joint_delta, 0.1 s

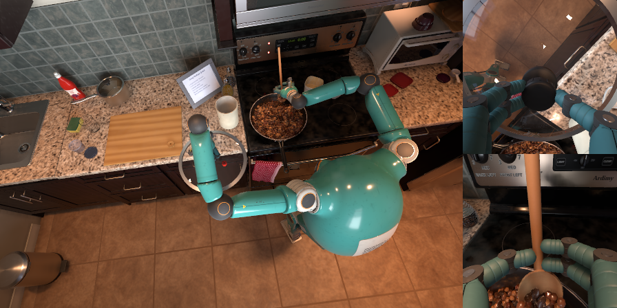R joints 122 37 -95 93 -139 78 12, 674 -19 129, 88 -12 -45, -13 -99 1, 4, tips 0 -13 130, 12 9 131, -12 9 131. L joints 154 108 -108 90 -72 116 35, 377 500 243, -1 -1 -100, 93 37 -1, 33, tips 0 26 145, 12 -24 146, -12 -24 146. Torso joints 437. Base. Camera -85 507 1124, 43 -9 -90, -37 -93 -8

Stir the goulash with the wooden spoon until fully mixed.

R485491490543483549552496t500517487i500486491m500485491 L500499501496500503498485t500469486i500524490m500524491 B500500500
